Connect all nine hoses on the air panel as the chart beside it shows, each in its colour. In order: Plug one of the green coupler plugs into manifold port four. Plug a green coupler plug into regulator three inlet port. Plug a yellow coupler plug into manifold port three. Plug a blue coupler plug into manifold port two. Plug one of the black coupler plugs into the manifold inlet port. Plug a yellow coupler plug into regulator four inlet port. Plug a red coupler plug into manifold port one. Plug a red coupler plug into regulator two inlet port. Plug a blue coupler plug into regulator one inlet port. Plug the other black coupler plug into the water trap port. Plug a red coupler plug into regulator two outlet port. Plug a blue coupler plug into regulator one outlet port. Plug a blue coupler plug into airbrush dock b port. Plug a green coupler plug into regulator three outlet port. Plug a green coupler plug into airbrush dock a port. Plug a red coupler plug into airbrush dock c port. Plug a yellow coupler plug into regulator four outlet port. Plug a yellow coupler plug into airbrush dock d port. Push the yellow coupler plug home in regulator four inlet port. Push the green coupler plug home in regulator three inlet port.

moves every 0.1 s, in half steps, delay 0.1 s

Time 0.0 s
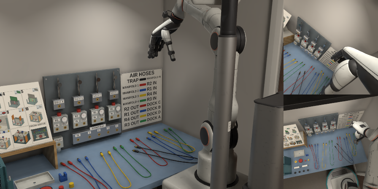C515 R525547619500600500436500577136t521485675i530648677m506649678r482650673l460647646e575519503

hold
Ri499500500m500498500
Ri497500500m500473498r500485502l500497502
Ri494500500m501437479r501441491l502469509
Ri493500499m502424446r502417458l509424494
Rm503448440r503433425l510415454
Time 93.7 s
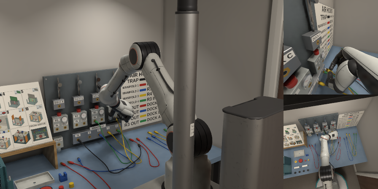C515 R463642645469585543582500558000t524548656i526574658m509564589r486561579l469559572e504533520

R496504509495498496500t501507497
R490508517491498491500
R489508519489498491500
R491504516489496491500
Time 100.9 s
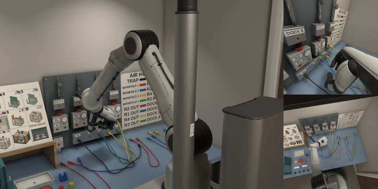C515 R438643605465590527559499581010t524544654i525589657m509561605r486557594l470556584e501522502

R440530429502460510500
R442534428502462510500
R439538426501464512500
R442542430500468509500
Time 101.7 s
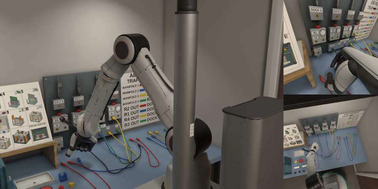C515 R411663576448585510518500598010t524544654i525589657m509561605r486557594l470556584e491527499

R494538495499498502500
R498524499
R503510499
hold
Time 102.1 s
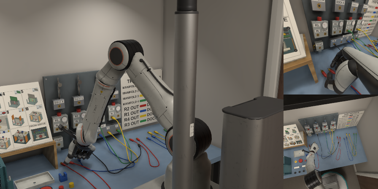C515 R410669575447585509517500598010t524544654i525589657m509561605r486557594l470556584e487531501

hold
R509508509501498498500
R516516514
R511520509500498500500
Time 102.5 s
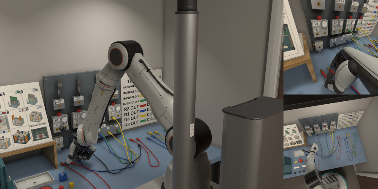C515 R411671576448585509517500599010t524544654i525589657m509561605r486557594l470556584e487531502

R504516502
R503518499
R503518499
R502512501
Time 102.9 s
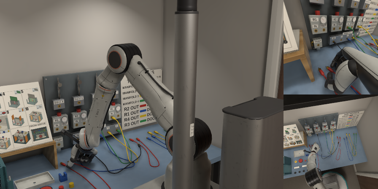C515 R412675577448585509516499599010t524544654i525589656m509561605r486557594l470556584e485534505

hold
hold
Rm500501501
hold
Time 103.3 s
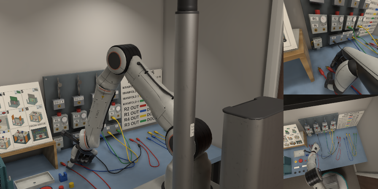C515 R412675577448585509516499599010t525544654i525589656m509561605r486557594l470556584e485534505

Rt500501501
Rt500502501i500498500
R503504499t500505500i501495500
R503502499
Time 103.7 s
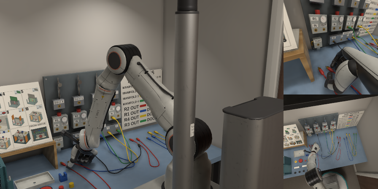C515 R412675577448585509516499599008t525546655i525587657m509562605r486557594l470556584e485534505

Ri500495500
Rt499502500i500495500
Rt499502500i500495500
Rt499503500i500495500
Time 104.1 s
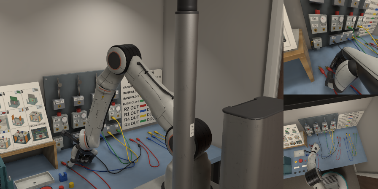C515 R412675577448585509516499599002t525549654i526582657m509562605r486557594l470556584e485534505

Rt500501500i501498499m500500499
Rt500506497i501493496m500500496r500500497l500500498
Rt501511495i502489494m500499495r500500496l501500496
Rt501512495i502489494m500500495r500500496
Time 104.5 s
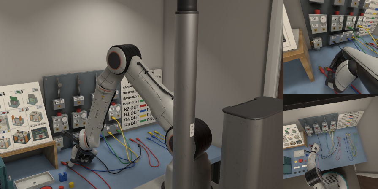C515 R412676577448585509516499599000t525551654i526579656m509562603r486557592l470556583e485534505

Ri502490495m500500495r500500496l501501496
Rm500500496r500500496l501501496
Rm500500496r500501496
Rt501511496i502489495m500500496r500501496l500501497
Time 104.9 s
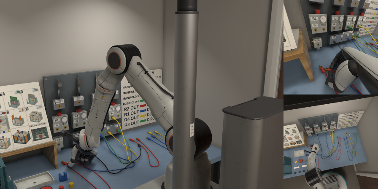C515 R412676577448585509516500599000t525552653i526578656m509562596r486557586l470557577e485534505

Rm500500496r500501496l500501497
Rm500500496r500501496l500501497
hold
Rt501512495i502489494m500501497r499502498l500501498
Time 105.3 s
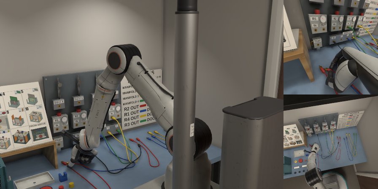C515 R412675577448585509516500599000t524552654i526578656m509562591r486558581l470558574e485534505

R503498499
R501492498
R501486498t502511496m500501499r500502499
R503474497t501507497i501492496r500502498l500501499
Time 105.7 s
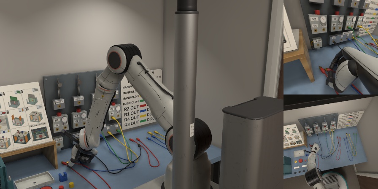C515 R412674577448585509516500599000t524552654i527578656m509563589r486560580l469559573e486534504

R504460500t501505498i500494497
R510448502500502500500
R522442505500506500500
R542448514500514500500t501506498i501493497r499500500
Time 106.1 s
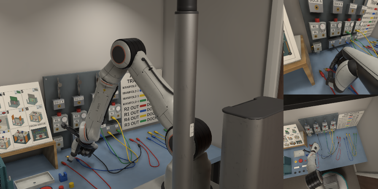C515 R413666577448585510518500598000t524552654i526578657m509564589r486561579l469560572e490529502

R563456526498524499500t502508497i502492496
R583466535498534499500t502509496i502491495l501499501
R596474539500544500500t502510496i502490495
R605486545500550500500t502511495i502489494
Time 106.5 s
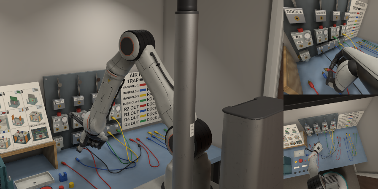C515 R431656584452585522542500591000t524552654i526578657m509564589r485561579l469559572e499521498

R601496552498554499500t502512495
R567506574501552498500
R522518593501548498500
R483526591499540497500
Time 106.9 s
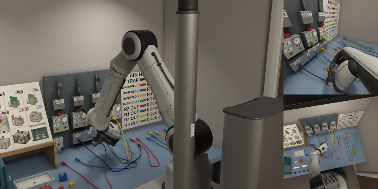C515 R446657601462584538573501569000t524552654i527578657m509564589r485561579l469559572e496525504

R462524579499530497500
R455520565501518498500
R459518556
R467512549
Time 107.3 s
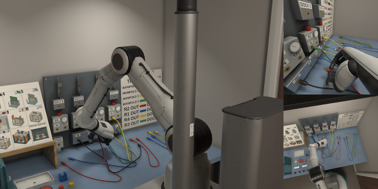C515 R438662616469585542582501558000t524552654i527578657m509564589r485561579l469559572e487539513

R474508539
R480504530t502512494i502488493
R486502520
R492498512
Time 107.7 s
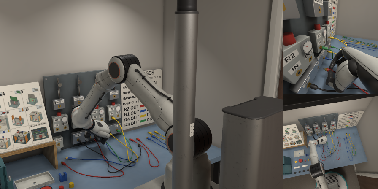C515 R433664623470585542582501557000t524552654i528578657m509564589r485561579l469559572e485546517

hold
Rt502512495i501488494
Rt501508497i500492496
Rt501506498i499494497
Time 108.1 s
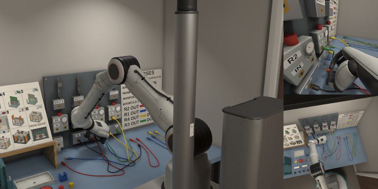C515 R433664624469585543582501558000t524552655i527578657m509564589r485561579l469559572e484546517

R498500504500502500500
R495502511499504497500
R494502513499504497500
R495502511498506499500i501493497
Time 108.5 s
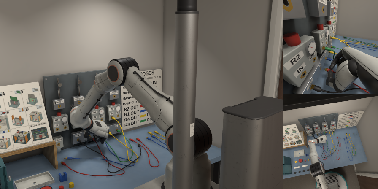C515 R432665626471586543583500556000t524552655i526578657m509564589r485561579l469559572e483549518

R497500507498506499500t502508497i502492496
R496498505496506498500t501507497i501493496
R496498505
R498498505
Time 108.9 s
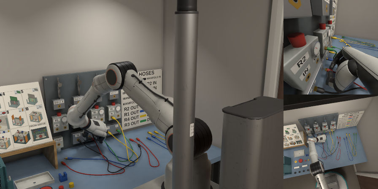C515 R430665627474587542585500552000t524552655i526578657m509564589r485561579l469559572e482552519

R498500505i501494497
R498498505
Rt502508497i502492496
Rt502509496i502491495
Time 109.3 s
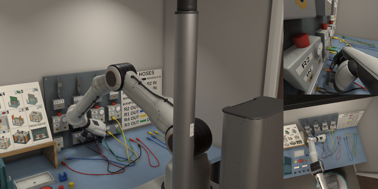C515 R430665628474587542585500552000t523552655i526578657m509564589r485561579l469559572e481553519

Rt502510496i502490495
Rt502512495i502489494
Rt502514494i502487493m500500501
Rt503520490i503481489
R499496502t504520489i504480488
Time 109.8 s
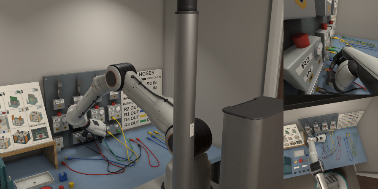C515 R430665628474587542585500552000t523552655i526578658m509564589r485561579l469559572e481553519

R499494502t504521489
R497492501
R499494502
R498496504
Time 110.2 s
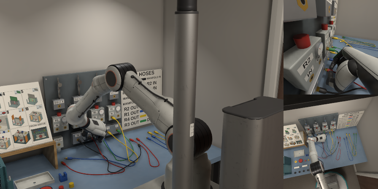C515 R429664628474587542585500552000t523552655i526578658m509564589r485561579l469559572e481553519

R497496507
R496496509
R493494510
R493494510
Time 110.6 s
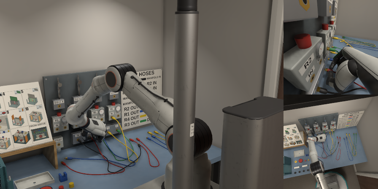C515 R429665629474587542585500552000t523552655i526578658m509564589r485561579l469559572e481554520

R492494512
R492494514
hold
R494494508
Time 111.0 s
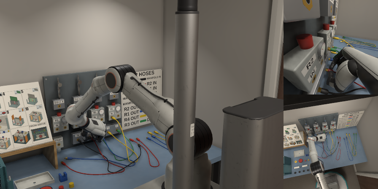C515 R428665630474587542585500552000t521553655i526578658m509564589r485561579l469559572e481555520

hold
hold
R498494504
R500494500
